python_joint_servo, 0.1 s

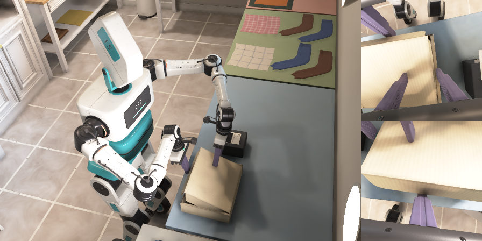R joints 73 15 -93 116 -121 92 93, 357 6 82, 23 3 -97, 15 -99 0, 0. L joints 91 32 -100 92 -80 76 66, 466 104 121, -9 -16 -98, -15 98 -14, 71. Torso joints 378. Base. Camera 890 -931 1452, -36 62 -69, 89 44 -7
right.servo_j([1.280, 0.253, -1.619, 2.032, -2.112, 1.605, 1.631])
right.gripper.move(0.000)
left.servo_j([1.589, 0.562, -1.743, 1.604, -1.394, 1.323, 1.154])
left.gripper.move(0.071)
torso.move(0.378)
base.move(0.000, 0.000, 0.000)

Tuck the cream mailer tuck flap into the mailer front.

right.servo_j([1.280, 0.254, -1.619, 2.020, -2.115, 1.598, 1.621])
left.servo_j([1.584, 0.560, -1.747, 1.604, -1.399, 1.321, 1.154])
